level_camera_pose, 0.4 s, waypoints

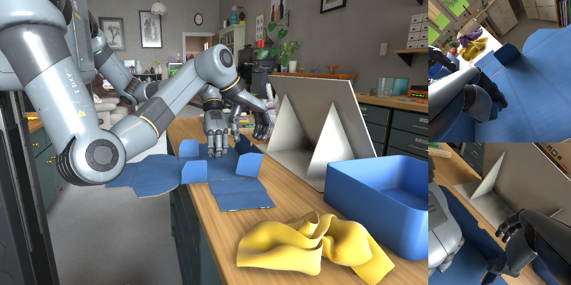R 93 185 719, 0 100 1, 91 -1 41, 46, tips 17 13 123, 26 76 124, 6 75 124, -15 75 121. L -7 261 787, 0 100 0, -22 0 98, 0, tips 13 -47 119, 23 -44 122, 6 -55 123, -13 -51 121. Base. Camera 1096, 0 27 96, 100 1 0
R523546430500600501591499541046t500500500i500500500m500500500r500500500 L498565447500600500478500598000t500500500i500500500m500500500r500500500 B500500500

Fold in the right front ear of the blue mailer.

R519546430501600501575499566042t500503500m500501500r500501500 L498551453501600496479504598000t508476486i498515491m500509496
